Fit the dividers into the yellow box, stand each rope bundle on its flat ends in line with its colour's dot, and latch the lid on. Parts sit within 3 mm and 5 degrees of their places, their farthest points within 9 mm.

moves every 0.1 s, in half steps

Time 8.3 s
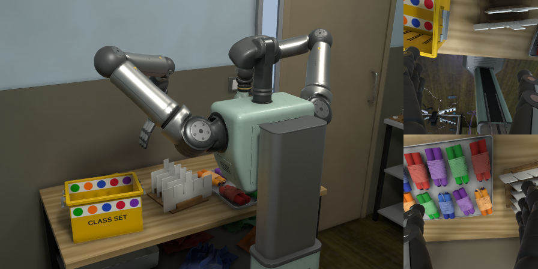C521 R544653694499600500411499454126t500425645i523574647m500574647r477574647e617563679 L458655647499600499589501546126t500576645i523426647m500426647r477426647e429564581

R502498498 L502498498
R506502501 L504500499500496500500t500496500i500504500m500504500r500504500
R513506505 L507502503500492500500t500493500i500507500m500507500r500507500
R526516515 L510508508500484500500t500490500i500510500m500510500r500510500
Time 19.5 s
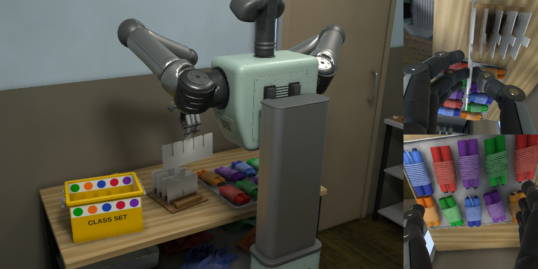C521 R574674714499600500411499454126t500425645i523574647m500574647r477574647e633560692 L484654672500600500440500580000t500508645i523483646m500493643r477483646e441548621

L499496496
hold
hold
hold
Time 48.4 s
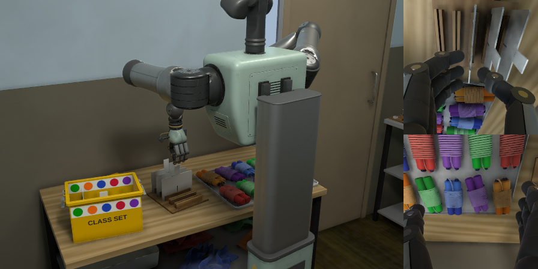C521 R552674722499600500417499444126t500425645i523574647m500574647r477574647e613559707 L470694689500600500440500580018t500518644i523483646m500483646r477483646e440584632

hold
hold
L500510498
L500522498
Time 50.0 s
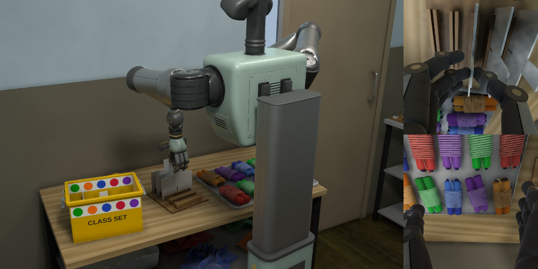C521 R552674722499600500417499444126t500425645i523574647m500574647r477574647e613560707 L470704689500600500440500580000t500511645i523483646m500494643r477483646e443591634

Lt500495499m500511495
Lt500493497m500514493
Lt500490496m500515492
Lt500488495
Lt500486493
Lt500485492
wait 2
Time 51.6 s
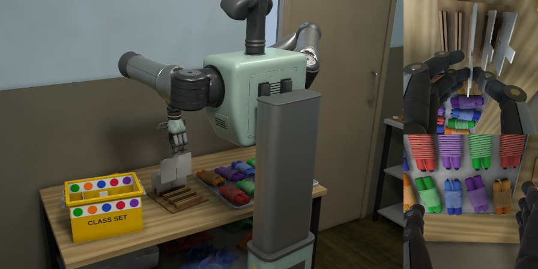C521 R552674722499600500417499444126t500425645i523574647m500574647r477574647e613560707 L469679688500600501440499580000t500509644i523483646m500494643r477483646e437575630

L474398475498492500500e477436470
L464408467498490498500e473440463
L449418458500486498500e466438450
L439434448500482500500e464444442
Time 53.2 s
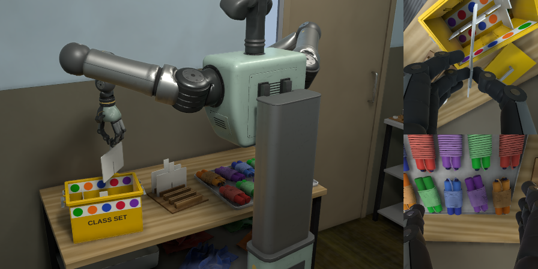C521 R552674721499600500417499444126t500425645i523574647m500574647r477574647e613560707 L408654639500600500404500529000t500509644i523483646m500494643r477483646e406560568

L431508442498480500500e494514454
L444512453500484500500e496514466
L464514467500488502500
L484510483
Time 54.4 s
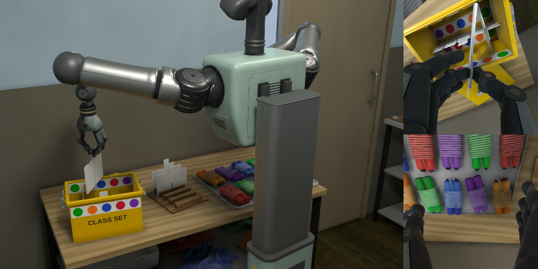C521 R552674721499600500417499444126t500425645i523574647m500574647r477574647e613560707 L395659628500600500401500515000t500509644i523483646m500494643r477483646e405565559

L502536500500488500500
L502534500500476500500
L502528500500468500500
L504526499500464500500
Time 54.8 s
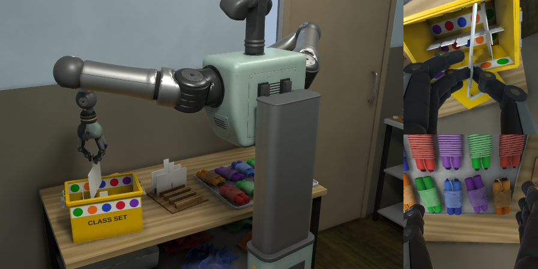C521 R552674721499600500417499444126t500425645i523574647m500574647r477574647e613560707 L395667629500600500400500499000t500509644i523483646m500494643r477483646e404568560

L503526497500462500500
L502526498500466500500
L502526498500470500500
L502522498500480500500
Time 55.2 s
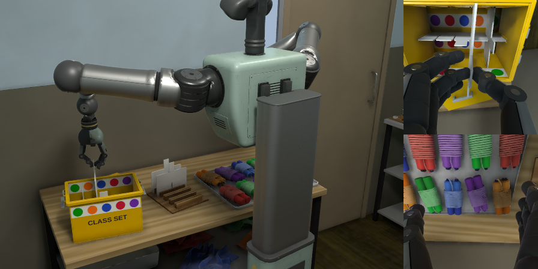C521 R552674721499600500417499444126t500425645i523574647m500574647r477574647e613560707 L395672628500600500404500473000t500509644i523483646m500494643r477483646e404572561

L502518498e500500508
L502510498500498500500
hold
hold
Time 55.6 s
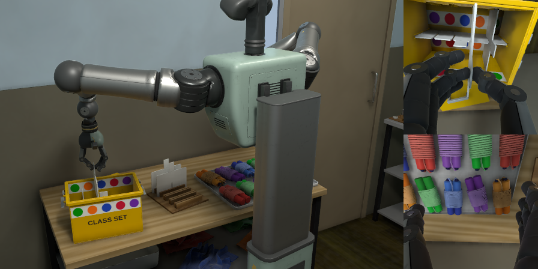C521 R552674721499600500417499444126t500425645i523574647m500574647r477574647e613560707 L395675629500600500405500468000t500509644i523483646m500494643r477483646e404572562

hold
L502504498
L500510498
L499520496
L501528496
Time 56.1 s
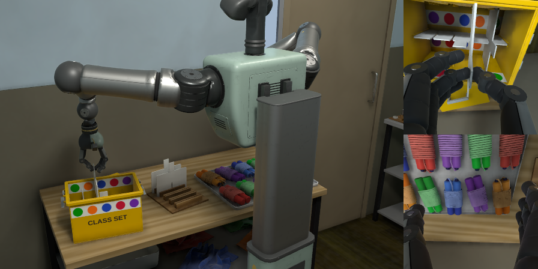C521 R552674721499600500417499444126t500425645i523574647m500574647r477574647e613560707 L395677629500600500405500469000t500508644i523483646m500494643r477483646e404573562

L501528496
L500522498
L502514498
hold
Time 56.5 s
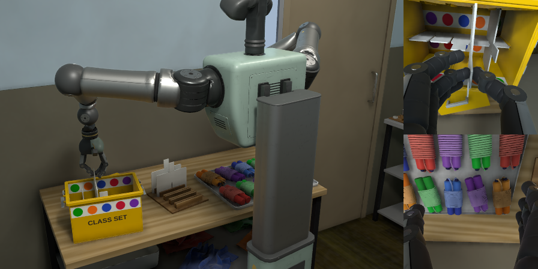C521 R552674721499600500417499444126t500425645i523574647m500574647r477574647e613560707 L395681628500600500405500469000t500508644i523483646m500494643r477483646e403575564

hold
hold
L502510498500500502500
L502524498
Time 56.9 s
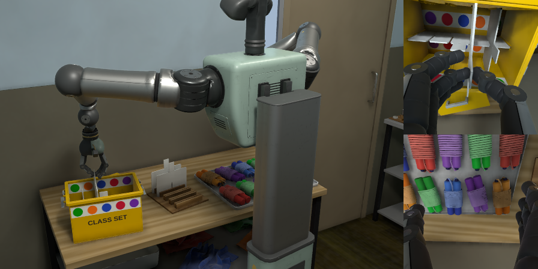C521 R552674721499600500417499444126t500425645i523574647m500574647r477574647e613560707 L395683629499600500405500469000t500508644i523483646m500494643r477483646e403575564

L502546500502500502500
L502562502
L502568500500500502500e499542521
L500562498e499542521
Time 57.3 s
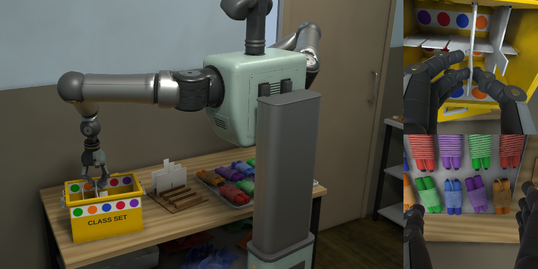C521 R552674721499600500417499444126t500425645i523574647m500574647r477574647e613560707 L395695629499600501405499468000t500508644i523483646m500494643r477483646e403581566

L502544498
L502524500
L502510498
L502504498
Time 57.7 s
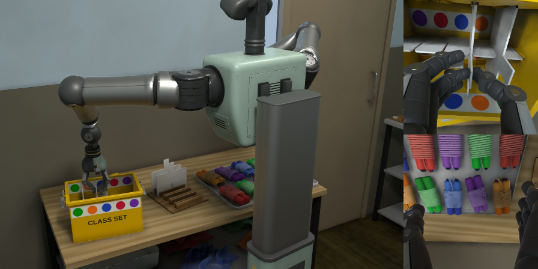C521 R552674721499600500417499444126t500425645i523574647m500574647r477574647e613560707 L395699629498600501405499468000t500508644i523483646m500493643r477483646e403585568

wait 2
Lt500499500m500506498
Lt500499500m500502499
L502492500t500500499m500500501
L502478500t500500499i500499500m500499500r500499500
L507448505500502500500i500498500r500498500
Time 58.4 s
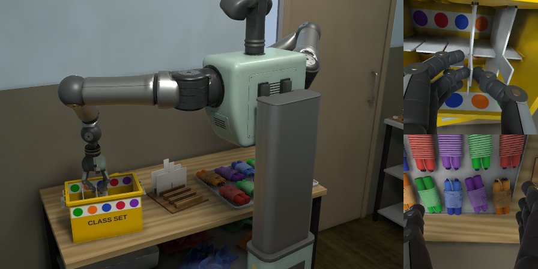C521 R552674721499600500417499444126t500425645i523574647m500574647r477574647e613560707 L395698629498600501405499468001t500510644i523483646m500492644r477483646e403584567

L518426514500508500500t500501500m500500499
L538430532500518500500t500503500i500496500m500497500r500496500
L557448551500528500500t500508501i500497500m500494502r500497500
L568470567498534500500i500499500m500493502r500499500e510478573
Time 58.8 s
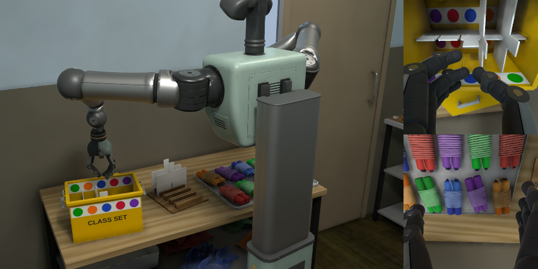C521 R552674721499600500417499444126t500425645i523574647m500574647r477574647e613560707 L402684636499600502402499481005t500513644i523479646m500490644r477479646e404578569

L574490573498538500500t500506500i500501500m500494502r500501500
L576498573498540500500i500502500r500502500
L576502571500538498500t500502500i500502500m500497501r500502500
L576504571500538498500i500503500r500503500
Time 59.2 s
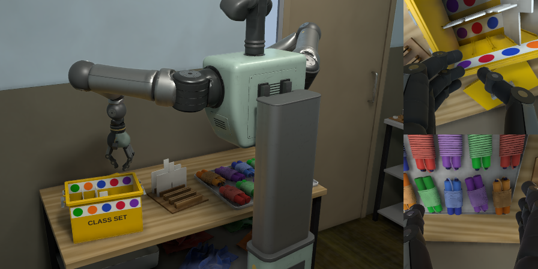C521 R552674722499600500417499444126t500425645i523574647m500574647r477574647e613560707 L418683652499600501400499510017t500518645i523480646m500484646r477480646e407576588

L573504570500538500500
L573504570500538500500e537500584
L576504571502538500500e546498586
L574504572502538500500
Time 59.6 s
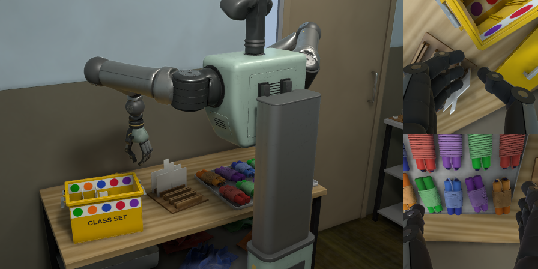C521 R552674721499600500417499444126t500425645i523574647m500574647r477574647e613560707 L434685668500600501407499538018t500519645i523483646m500483646r477483646e416576606

L576504571500538500500
L573504570500536500500
L573504570500538500500
L572508566502538500500
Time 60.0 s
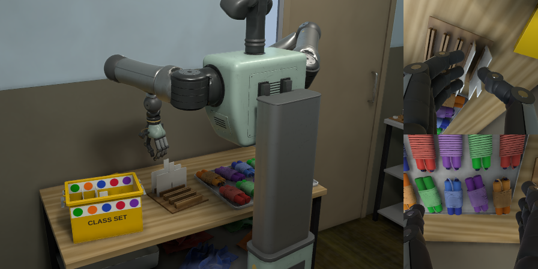C521 R552674722499600500417499444126t500425645i523574647m500574647r477574647e613559707 L450686685500600500422500563018t500519645i523483646m500483646r477483646e429578623

L565514561502534500500
L553524552502528500500
L542532540500522500500
L526528523500514502500
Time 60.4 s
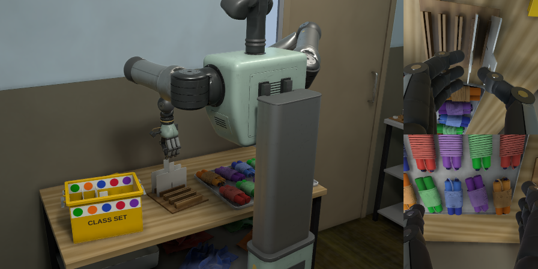C521 R552674722499600500417499444126t500425645i523574647m500574647r477574647e613559707 L462691697500600500438500579018t500519645i523483646m500483646r477483646e443583634

L510518508502506502500
L502510500502502500500
hold
hold
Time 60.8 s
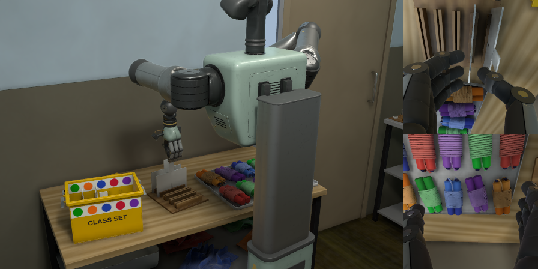C521 R552674722499600500417499444126t500425645i523574647m500574647r477574647e613559707 L464694698500600500440500580018t500519645i523483646m500483646r477483646e446585636

hold
L499508496
L499520496
L499532494
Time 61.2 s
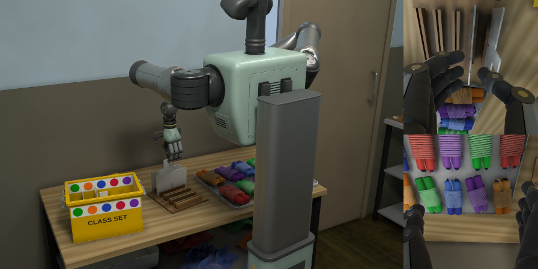C521 R552674722499600500417499444126t500425645i523574647m500574647r477574647e613559707 L464696698500600500440500580018t500519645i523483646m500483646r477483646e446586636

L499538496
L499534496
L501524496
L499510496
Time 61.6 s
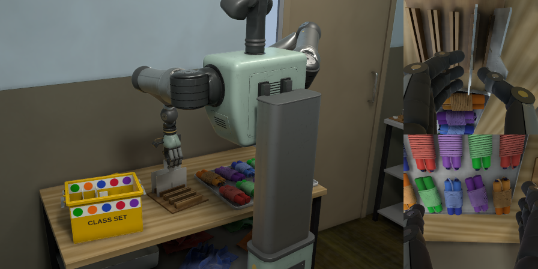C521 R552674722499600500417499444126t500425645i523574647m500574647r477574647e613559707 L463704698500600500440500580018t500519645i523483646m500483646r477483646e448591637

L501502496
hold
hold
Lt500492500m500508500
Lt500489499m500514495
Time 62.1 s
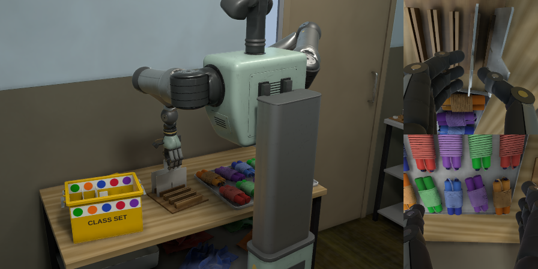C521 R552674722499600500417499444126t500425645i523574647m500574647r477574647e613559707 L464704698500600500440500580016t500518645i523483646m500484646r477483646e448592637

Lm500514495
Lm500512494
Lt500495499m500511495
Lt500493499m500513494
Lt500490498m500514492
Lt500488497m500514492
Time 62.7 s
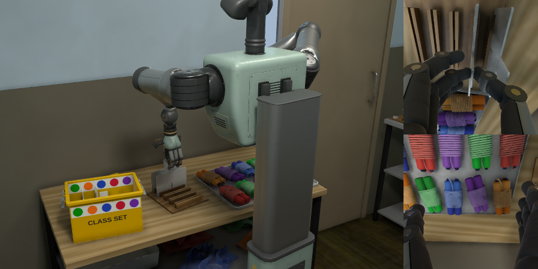C521 R552674722499600500417499444126t500425645i523574647m500574647r477574647e613559707 L464704698500600500440500580000t500510645i523483646m500495643r477483646e448592637

Lt500486495
Lt500485493
hold
hold
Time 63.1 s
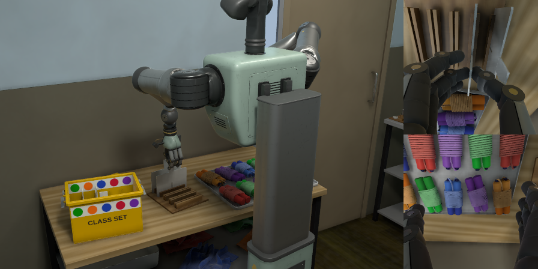C521 R552674722499600500417499444126t500425645i523574647m500574647r477574647e613559707 L464704698500600500440500580000t500508645i523483646m500493643r477483646e448592637

L499490496
L499478496
L499456496e497468503
L499434496
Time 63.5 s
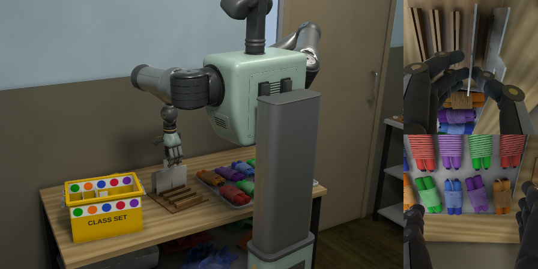C521 R552674722499600500417499444126t500425645i523574647m500574647r477574647e613559707 L464700698500600500440500580000t500508645i523483646m500493644r477483646e447588636

L499412494
L496400491500498500500
L491394486500496500500
L485394479498494498500
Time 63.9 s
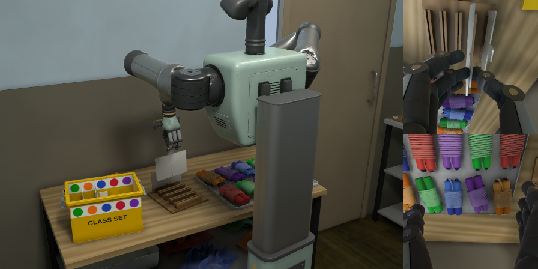C521 R552674722499600500417499444126t500425645i523574647m500574647r477574647e613559707 L463679697499600501439499579000t500508645i523483646m500493643r477483646e441574633

L477396470498492498500
L468406460500488500500
L457418448500484500500e457448448
L449436436498480498500e454460443
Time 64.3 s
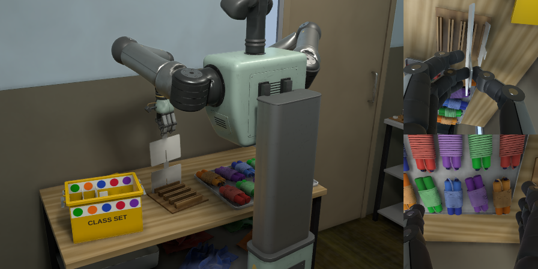C521 R552674722499600500417499444126t500425645i523574647m500574647r477574647e613560707 L456659689500600501432499574000t500508645i523483646m500493643r477483646e433561623

L438452426498476500500e448470434
L433472423500474500500e453466429
L430490417500472500500e454476424
L430496415498472500500e451494421
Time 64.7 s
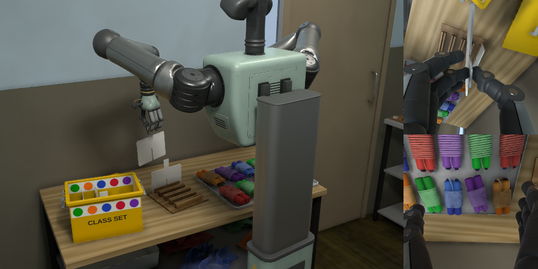C521 R552674722499600500417499444126t500425645i523574647m500574647r477574647e613560707 L442652673499600501419499559000t500508645i523483646m500493643r477483646e421554606

L429502414498472498500e453506420
L430502415500472500500
L429504414500472500500
L430502415498472500500
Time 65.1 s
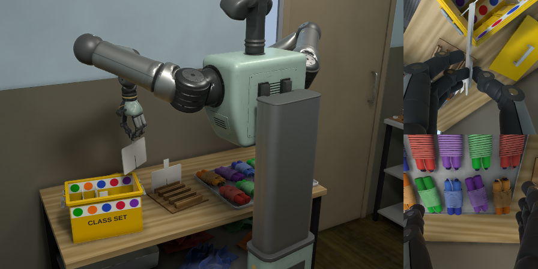C521 R552674722499600500417499444126t500425645i523574647m500574647r477574647e613560707 L427653655500600501409500541000t500508645i523483646m500493643r477483646e411556587

L430502417498472500500
L435504420500474500500e483510424
L441510429500476500500
L452512443500482500500
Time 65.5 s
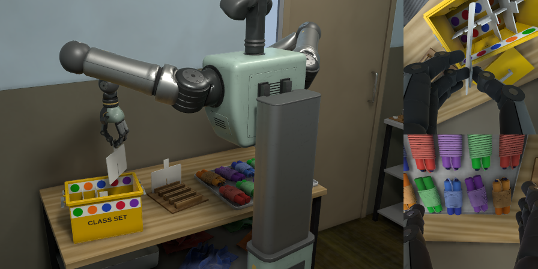C521 R552674721499600500417499444126t500425645i523574647m500574647r477574647e613560707 L412654638500600500402500522000t500508645i523483646m500493643r477483646e406559568

L468514460498488500500
L485510481498494502500
L496504493
L503500497
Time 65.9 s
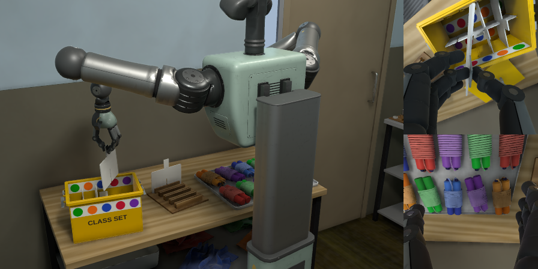C521 R552674721499600500417499444126t500425645i523574647m500574647r477574647e613560707 L407657633500600500401500516000t500508645i523483646m500493643r477483646e406562563

L503498497500500500500
hold
L502498498
hold
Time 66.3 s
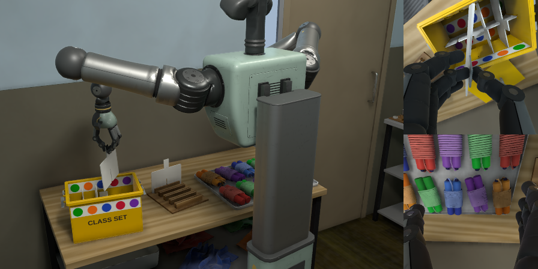C521 R552674721499600500417499444126t500425645i523574647m500574647r477574647e613560707 L408657633500600500401500516000t500508645i523483646m500493643r477483646e406562563

L502498500
L504498501
hold
hold
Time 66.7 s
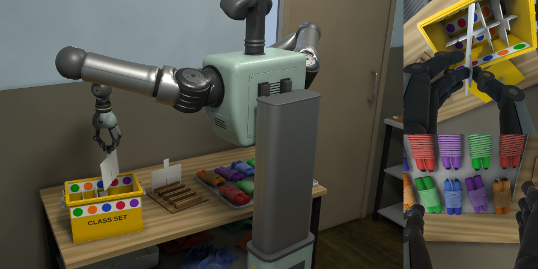C521 R552674721499600500417499444126t500425645i523574647m500574647r477574647e613560707 L408657633500600500401500516000t500508645i523483646m500493643r477483646e406562564

hold
L499504496501500506500
L499510496502498510500
L501520496502498510500
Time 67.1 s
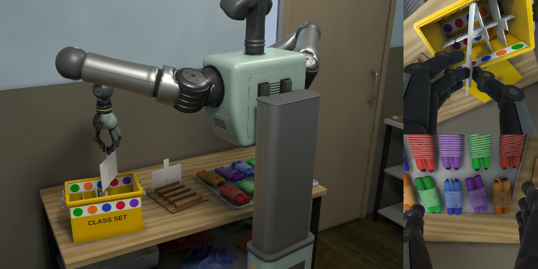C521 R552674721499600500417499444126t500425645i523574647m500574647r477574647e613560707 L408658633496600500401496515000t500508645i523483646m500493643r477483646e405562563

L500528498502500508500
L500526498
L502518498
L502508498
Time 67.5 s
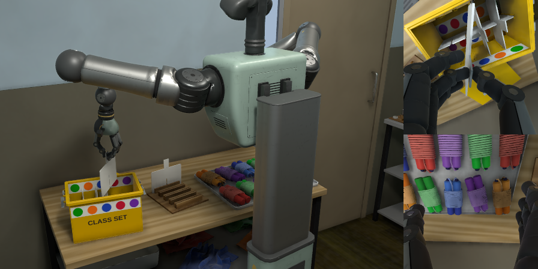C521 R552674721499600500417499444126t500425645i523574647m500574647r477574647e613560707 L407664633493600501401493515000t500508645i523483646m500493643r477483646e405564564

hold
hold
hold
L502504500500494500500
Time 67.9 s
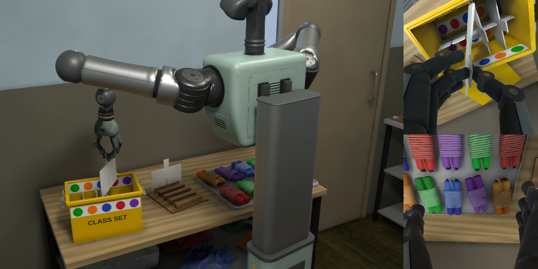C521 R552674721499600500417499444126t500425645i523574647m500574647r477574647e613560707 L407664632493600501401493515000t500508645i523483646m500493643r477483646e405565564

L502510502498486498500
L502514500498476498500
L502516500500468500500
L502518498502464500500e501504514
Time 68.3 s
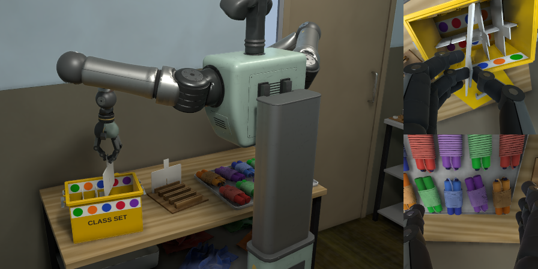C521 R552674722499600500417499444126t500425645i523574647m500574647r477574647e613560707 L407667633493600499400493499000t500508645i523483646m500493643r477483646e405566567

L502518498500464500500e500508516
L502518498500466500500e500510516
L502522498500470500500
L502524498500478500500
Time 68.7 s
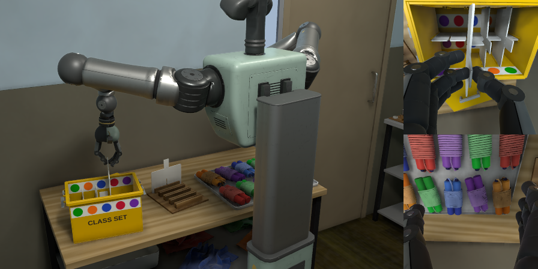C521 R552674721499600500417499444126t500425645i523574647m500574647r477574647e613560707 L407672633494600498404493473000t500508645i523483646m500493643r477483646e405568569

L502522498500488500500
L502514498
hold
hold
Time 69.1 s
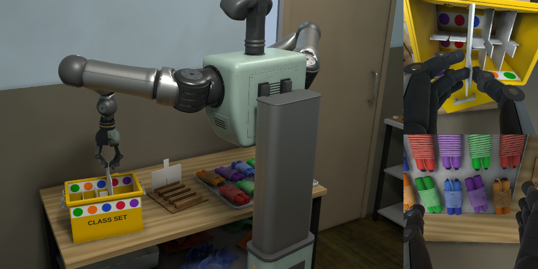C521 R552674721499600500417499444126t500425645i523574647m500574647r477574647e613560707 L408674633494600497406493468000t500508645i523483646m500493643r477483646e405569570

hold
L501504496
L501506496
L501514496500502500500
L502524498
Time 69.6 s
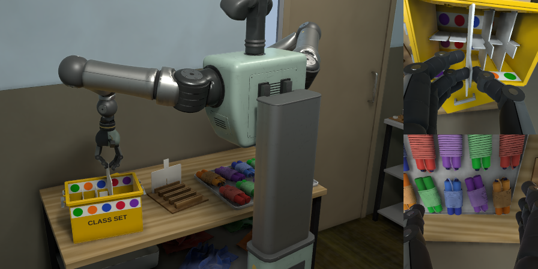C521 R552674721499600500417499444126t500425645i523574647m500574647r477574647e613560707 L408676633494600497405493468000t500508645i523483646m500493643r477483646e404570570

L502536498
L499546496
L499558494502502500500e497546507
L499570496
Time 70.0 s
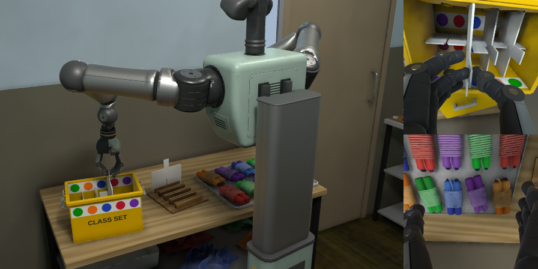C521 R552674721499600500417499444126t500425645i523574647m500574647r477574647e613560707 L408684633494600498405493469000t500507645i523483646m500493643r477483646e404575572

L499572494
L501564496502500500500
L501548496
L501526496
